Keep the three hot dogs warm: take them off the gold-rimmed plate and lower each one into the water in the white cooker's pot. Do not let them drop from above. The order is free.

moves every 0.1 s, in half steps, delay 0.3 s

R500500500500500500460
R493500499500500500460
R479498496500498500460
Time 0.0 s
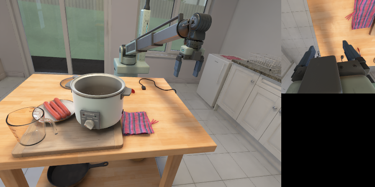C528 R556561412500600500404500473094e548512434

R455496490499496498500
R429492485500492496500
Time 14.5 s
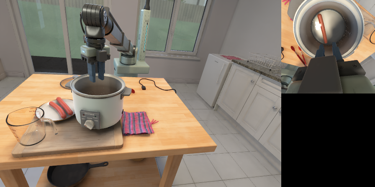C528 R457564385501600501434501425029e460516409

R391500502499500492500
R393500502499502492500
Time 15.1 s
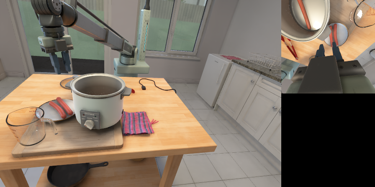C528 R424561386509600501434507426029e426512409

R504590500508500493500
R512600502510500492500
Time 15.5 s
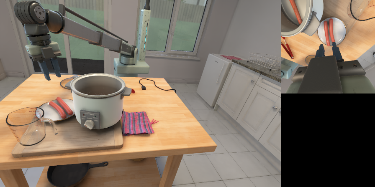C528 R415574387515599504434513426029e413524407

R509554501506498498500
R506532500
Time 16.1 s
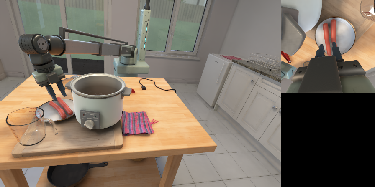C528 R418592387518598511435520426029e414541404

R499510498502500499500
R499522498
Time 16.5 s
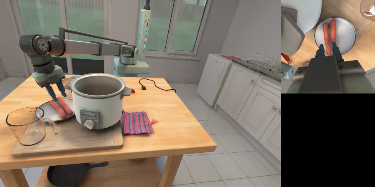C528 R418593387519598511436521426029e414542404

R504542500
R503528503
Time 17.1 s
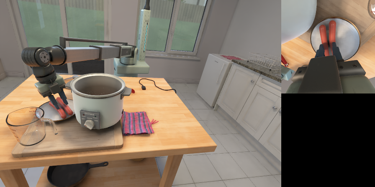C528 R419603387519597513436522427029e414551403

R489506489
R489506489
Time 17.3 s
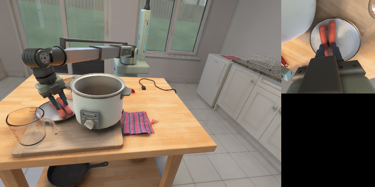C528 R418604386519597512436522427029e414552403

R491508488499500503500
R491510488496500506500
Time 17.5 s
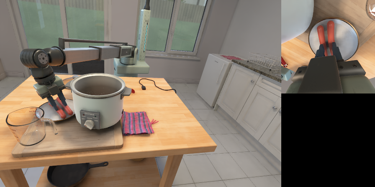C528 R417604385519597512436522427029e413552402

R495514493489500511500
R497516497484500513500
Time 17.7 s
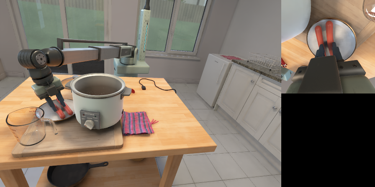C528 R416604384519597512436522427029e412552401

R499514498482500514500
R497510499483500516500
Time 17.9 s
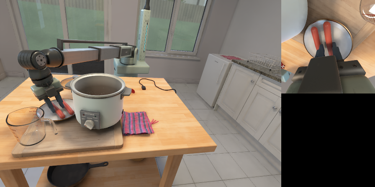C528 R415605383516598510435519426029e412552401

R500506500
hold
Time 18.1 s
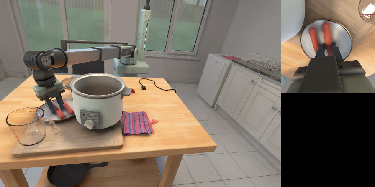C528 R415607383511599504434511425029e415553404

hold
R500502500500500500497
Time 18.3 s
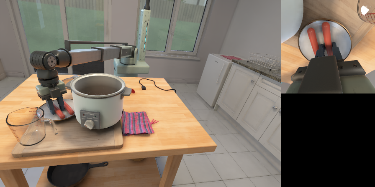C528 R415608383506600498434502425029e418554408

R500504500
hold
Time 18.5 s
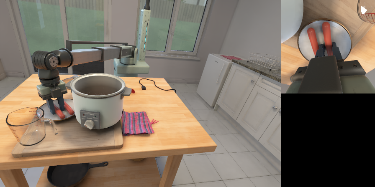C528 R415608383505600498434502425029e418554408

R500504500500500500497
hold
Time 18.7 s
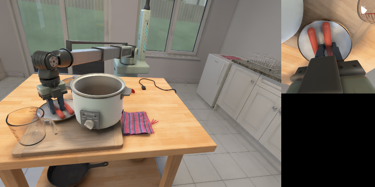C528 R415608383505600498434502425029e418554408

R500504500499500498497
hold
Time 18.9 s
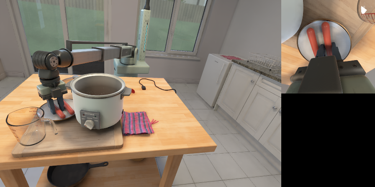C528 R415608383505600498434501425023e418554408

R500504500502500499497
hold
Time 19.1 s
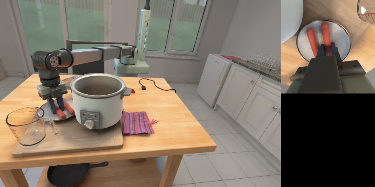C528 R415608383505600497434501425020e418554408

R500502500500500500497
R496494500
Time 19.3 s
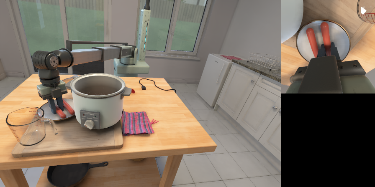C528 R415608383505600497434501425018e418554408

R492482501
R483462500
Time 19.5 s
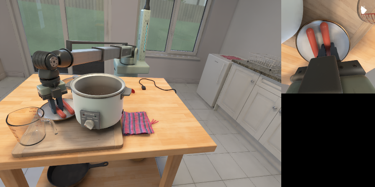C528 R415608383505600498434501425017e418554408

R477440503
R475416501
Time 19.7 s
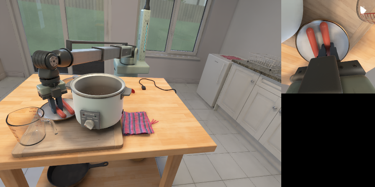C528 R414606383505600497434501425016e418553408

R481398501
R486388501
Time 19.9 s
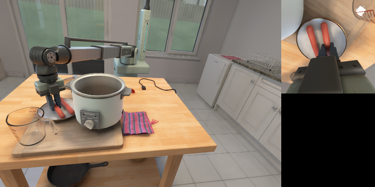C528 R413603383505600497434501425016e417551408

R487384501503500501497
R492382501503500501496
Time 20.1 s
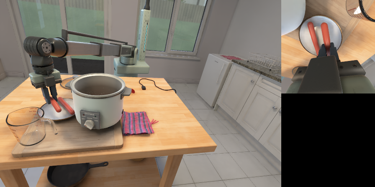C528 R410593383505600497434501425016e414543408

R500386500501500502508
R522396500501500504508
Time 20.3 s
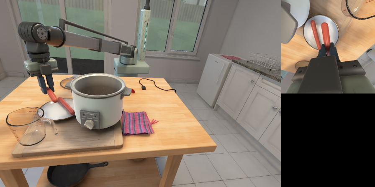C528 R409578383505600498434501425016e412527408

R548416496
R582446495
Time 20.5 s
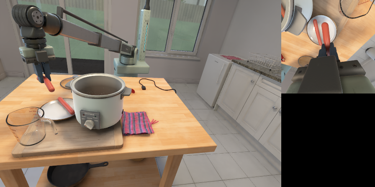C528 R408569383505600498434502425014e412522407

R603476493501500502500
R614500494
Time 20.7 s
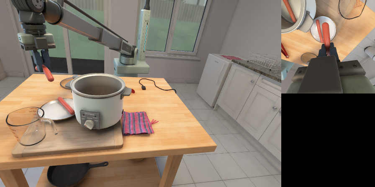C528 R413556383503600499434501425016e417507406

R617506492501500502500
R617510492501500502500
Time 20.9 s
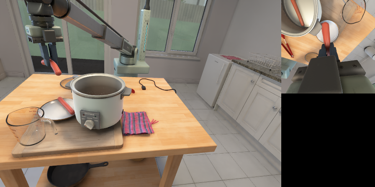C528 R420554383503600499434501425015e422505406

R616508493501500502500
R601508494
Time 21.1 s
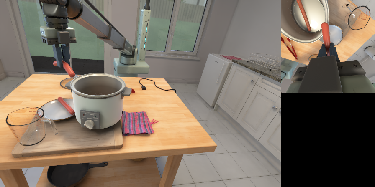C528 R432554382502600499434501425015e433505405

R588506495
R563504496500500500500
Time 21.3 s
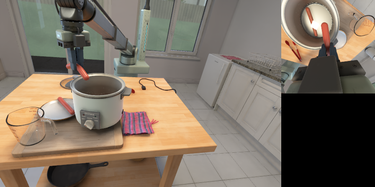C528 R445555381501600500434500425015e445506405

R538502498
R516502498
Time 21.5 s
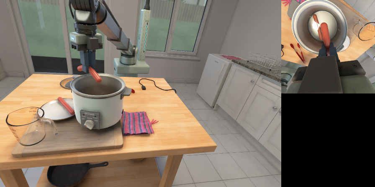C528 R455556380500600500434500425015e455506404

hold
R500500500
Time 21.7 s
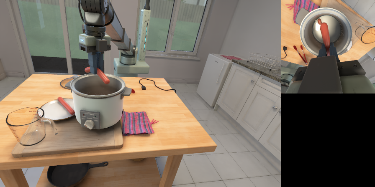C528 R461556380500600500434500425015e461507404

hold
hold
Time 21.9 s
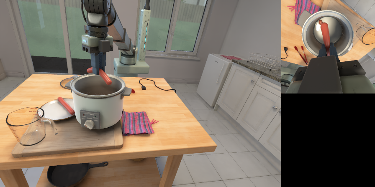C528 R462556380500600500434500425015e463507403

hold
hold
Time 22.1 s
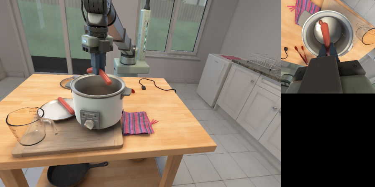C528 R462556380500600500434500425015e463507403

R500514500
R500534500
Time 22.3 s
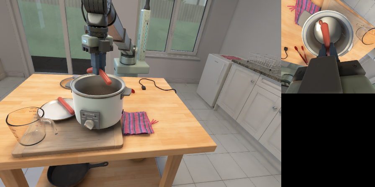C528 R462556380500600500434500425015e463507403

R500566500
R498588501
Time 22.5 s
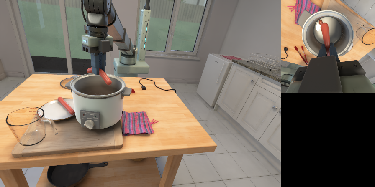C528 R462557380500600500434500425015e463508403

R498604501
R500604500
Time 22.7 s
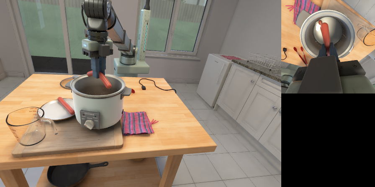C528 R462561380500600500434500425015e463510403

R500588500
R500570500
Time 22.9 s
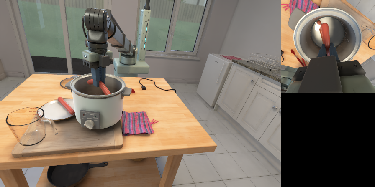C528 R462571380500600500434500425015e463518404

R500554500
R500542500
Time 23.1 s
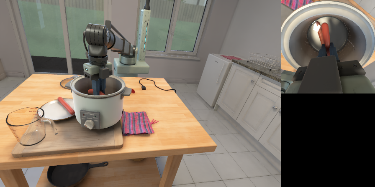C528 R462584380500600500434500425015e463533404

R500532500
R500524500
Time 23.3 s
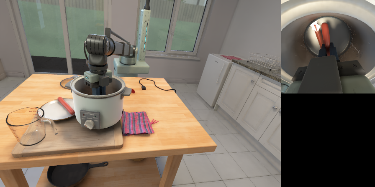C528 R462589380500600500434500425015e463536404

R500512500
hold
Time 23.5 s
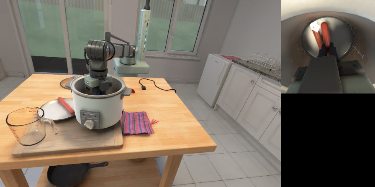C528 R462594380500600500434500425015e463542404

hold
hold
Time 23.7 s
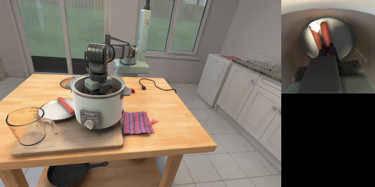C528 R462595380500600500434500425015e463543404

R500500500500500500510
hold
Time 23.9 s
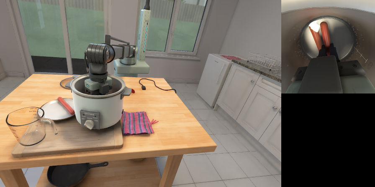C528 R462596380500600500434500425015e463543405

hold
hold
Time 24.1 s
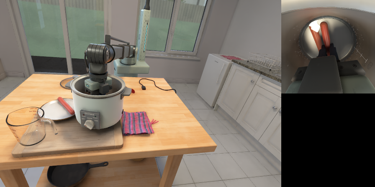C528 R462596380500600500434500425015e463543405

hold
hold
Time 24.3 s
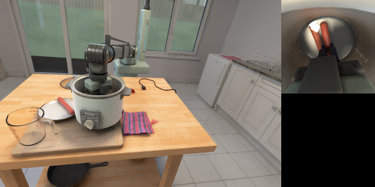C528 R462596380500600500434500425017e463543405

hold
hold
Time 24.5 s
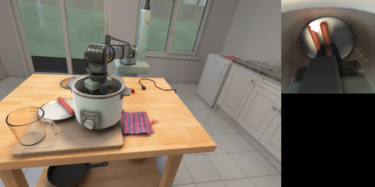C528 R462595380500600500434500425025e463543405

R500488500
R500470500500500500504
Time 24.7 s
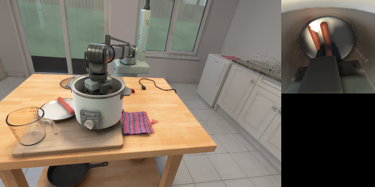C528 R462595380500600500434500425025e463543405

R500440500
R500418500
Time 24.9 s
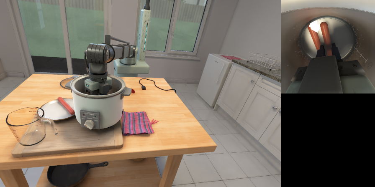C528 R462595380500600500434500425025e463543405

R498400501
R492394501
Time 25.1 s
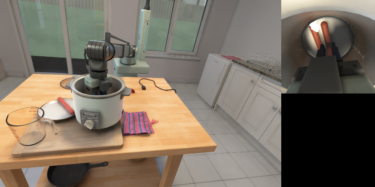C528 R462591380500600500434500425025e463540405

R471406507
R446420515
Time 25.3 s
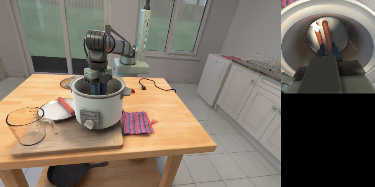C528 R462582380500600500434500425027e463533404

R420450521500502496500
R405474527500502494500
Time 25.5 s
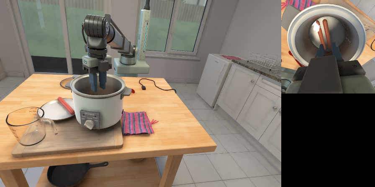C528 R461570380500600499434500425029e463523404

R394494527498502494500
R393498530498504494500
